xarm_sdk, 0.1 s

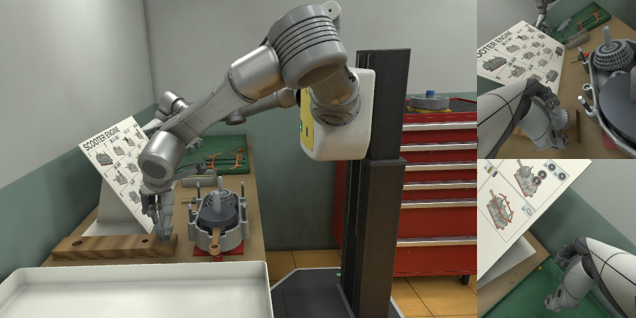R 724 -197 871, 0 0 -100, 96 29 0, 68, tips 12 9 134, 25 93 136, 7 92 135, -11 43 71. L 548 380 852, 0 0 -100, -49 87 0, 60, tips 12 -13 134, 25 -89 135, 7 -89 135, -11 -43 72. Base. Camera 347 1118 1243, 1 -96 -30, -100 0 -4
right.set_servo_cartesian([724.5, -197.3, 871.4, 179.8, 0.0, 106.9])
right.set_gripper_position(555)
right.move_thumb(11.7, 8.7, 134.0)
right.move_index(25.4, 92.8, 135.9)
right.move_middle(7.2, 92.5, 135.3)
right.move_ring(-11.0, 43.4, 70.9)
left.set_servo_cartesian([547.8, 380.1, 851.5, -180.0, 0.0, -150.5])
left.set_gripper_position(492)
left.move_thumb(12.4, -12.7, 133.8)
left.move_index(25.2, -88.7, 135.3)
left.move_middle(6.8, -89.0, 135.0)
left.move_ring(-10.6, -43.4, 71.6)
base.move(0.0, 0.0, 0.0)

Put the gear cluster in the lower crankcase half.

right.set_servo_cartesian([724.4, -197.3, 871.5, 179.9, 0.0, 106.9])
right.set_gripper_position(554)
right.move_thumb(11.2, 8.7, 133.9)
right.move_index(25.4, 92.9, 135.9)
right.move_middle(7.2, 92.6, 135.3)
right.move_ring(-11.0, 43.4, 71.0)
left.set_servo_cartesian([548.4, 380.3, 847.4, -179.9, 0.1, -150.5])
left.set_gripper_position(452)
left.move_thumb(12.9, -16.2, 133.8)
left.move_index(25.1, -85.2, 135.3)
left.move_middle(6.8, -86.0, 135.0)
left.move_ring(-10.6, -44.1, 71.1)
base.move(-0.1, 0.0, 0.0)
